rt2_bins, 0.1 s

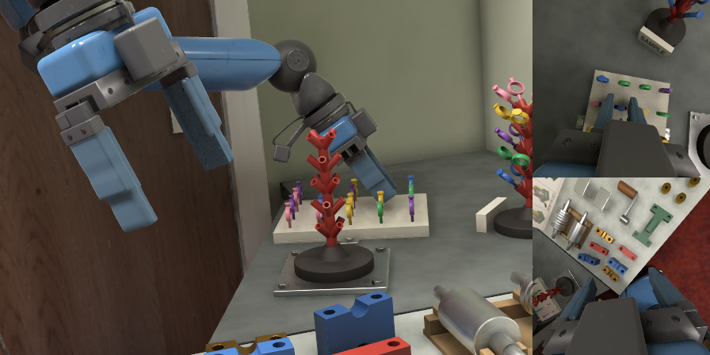R 433 -205 213, 34 1 -94, -46 -87 -18, 94. L 625 332 42, 52 -6 -85, -12 -99 0, 27. Base. Camera 548 -781 350, -8 97 -24, 99 5 -11

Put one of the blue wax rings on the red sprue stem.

0 128 128 128 128 128 128 0 128 128 128 128 127 128 201 128 128 128
